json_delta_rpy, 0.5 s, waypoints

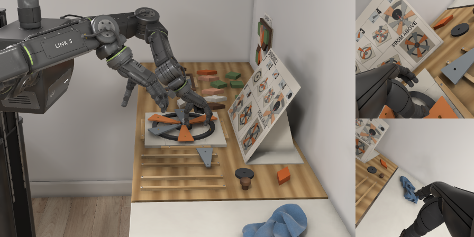R 451 -278 321, 0 0 -100, 100 0 0, 81, tips 13 -10 103, 18 89 104, 3 90 105, -11 90 102, -24 88 86. L 534 169 80, 0 2 -100, -98 -19 0, 48, tips 13 -9 105, 20 -69 105, 5 -69 105, -8 -34 55, -18 -33 50. Base. Camera 693 -1381 787, -13 90 -41, 99 15 1

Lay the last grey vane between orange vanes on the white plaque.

{"right": {"position": {"x": 0.1, "y": -1.3, "z": -0.5}, "thumb": {"thumb_x": -0.1, "thumb_y": 0.0, "thumb_z": 0.0}}, "left": {"position": {"x": 47.9, "y": -117.3, "z": -25.3}, "rotation": {"roll": -0.8, "pitch": -0.2, "yaw": 0.6}, "thumb": {"thumb_x": 0.0, "thumb_y": -0.3, "thumb_z": 0.0}, "index": {"index_x": 0.0, "index_y": 0.2, "index_z": 0.0}, "middle": {"middle_x": 0.0, "middle_y": -0.1, "middle_z": 0.0}, "ring": {"ring_x": 0.0, "ring_y": -0.1, "ring_z": 0.6}, "little": {"little_x": -0.2, "little_y": -0.3, "little_z": -0.2}}, "base": {"forward": 0.0, "left": -0.1, "turn_left": 0.0}}
